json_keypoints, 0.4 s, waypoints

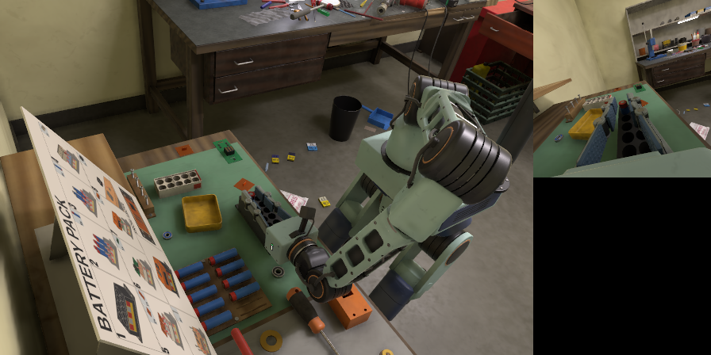R 379 -124 80, 1 -100 -8, -100 -1 0, 24. Base. Camera 790 469 795, -44 -60 -67, -85 51 11
{"arm": {"points": [377.8, -4.2, 90.5, 400.8, -123.6, 80.5, 356.4, -123.9, 80.4]}, "base": [0.0, 0.0, 0.000]}

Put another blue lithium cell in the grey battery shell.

{"arm": {"points": [379.6, 1.5, 120.9, 405.3, -116.4, 104.8, 364.3, -118.4, 106.3]}, "base": [-0.2, 0.1, 0.000]}
